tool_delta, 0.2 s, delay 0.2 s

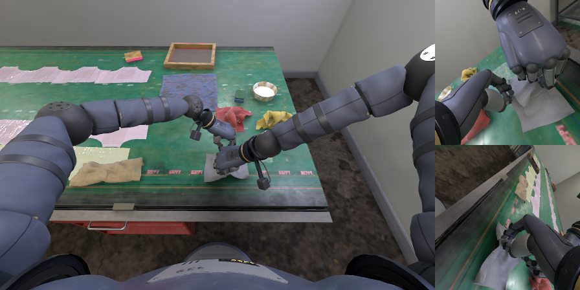R 31 577 291, 0 98 17, -100 0 0, 0, tips 16 42 122, 23 55 125, 6 55 125, -11 43 56, -22 42 51. L 26 577 384, 1 100 -9, -100 1 2, 0, tips 16 -44 122, 24 -55 125, 6 -53 123, -10 -43 56, -22 -42 51. Base. Head 0 55. Camera 1500, 0 82 57, 100 0 0

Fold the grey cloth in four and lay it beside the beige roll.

R498502476500500500500t500504499i500497499m500497499r500500500l500500500 L503501476t502486494i498508497m500506497r500500500l500500500 B500500500
